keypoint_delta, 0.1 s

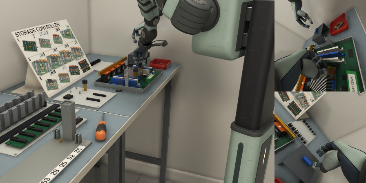R 19 348 1710, -1 100 0, -94 -1 35, 28, tips 12 19 104, 20 60 105, 5 59 105, -8 34 56. L 32 414 1466, -2 100 2, 39 3 -92, 14, tips 13 -25 104, 17 -53 105, 3 -50 105, -10 -46 102. Base. Camera 481, 1 36 93, 100 -2 0

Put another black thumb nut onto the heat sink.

R500500500504499498495499501t500500500i500501500m500500500r500500500 L498500499492499512515500490t501485495i499509497m501506497r500500500
